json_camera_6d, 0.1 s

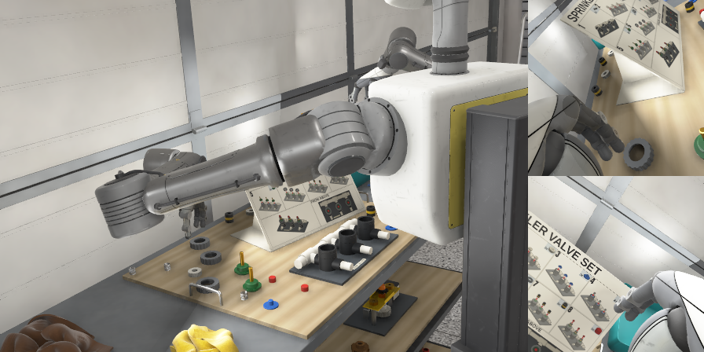R 315 -191 1806, 7 95 30, -68 -18 71, 104, tips 9 -10 133, 26 112 135, 6 113 135, -11 43 72. L -182 135 1565, 8 95 30, -24 31 -92, 57, tips 13 -14 134, 26 -87 136, 7 -87 135, -11 -43 72. Base. Camera 741, -7 -95 -30
{"right": {"position": [0.315, -0.191, 1.806], "rotation": [-0.730, 0.257, -0.633, -0.680, -0.176, 0.712], "gripper": 0.104, "thumb": [0.009, -0.010, 0.133], "index": [0.026, 0.112, 0.135], "middle": [0.006, 0.113, 0.135], "ring": [-0.011, 0.043, 0.072]}, "left": {"position": [-0.182, 0.135, 1.565], "rotation": [0.968, 0.001, -0.252, -0.240, 0.311, -0.920], "gripper": 0.057, "thumb": [0.013, -0.014, 0.134], "index": [0.026, -0.087, 0.136], "middle": [0.007, -0.087, 0.135], "ring": [-0.011, -0.043, 0.072]}, "base": [0.000, 0.000, 0.000]}

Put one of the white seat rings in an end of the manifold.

{"right": {"position": [0.315, -0.191, 1.806], "rotation": [-0.730, 0.256, -0.634, -0.680, -0.176, 0.712], "gripper": 0.104, "thumb": [0.009, -0.010, 0.133], "index": [0.026, 0.112, 0.135], "middle": [0.007, 0.113, 0.135], "ring": [-0.012, 0.043, 0.072]}, "left": {"position": [-0.188, 0.184, 1.587], "rotation": [0.926, 0.043, -0.374, -0.369, 0.306, -0.878], "gripper": 0.057, "thumb": [0.013, -0.014, 0.134], "index": [0.026, -0.087, 0.135], "middle": [0.007, -0.088, 0.135], "ring": [-0.011, -0.044, 0.072]}, "base": [0.000, 0.000, 0.000]}
